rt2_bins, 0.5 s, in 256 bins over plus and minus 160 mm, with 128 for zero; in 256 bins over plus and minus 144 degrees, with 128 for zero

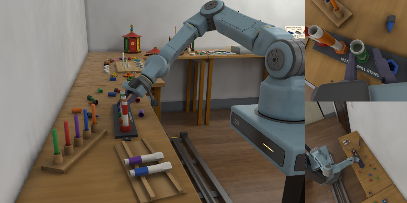R 538 -207 61, 67 41 -62, 53 -85 0, 31. Base. Camera 589 703 361, -15 -94 -30, -99 16 0

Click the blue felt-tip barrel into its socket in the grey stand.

0 99 138 163 123 137 125 146 128 128 128
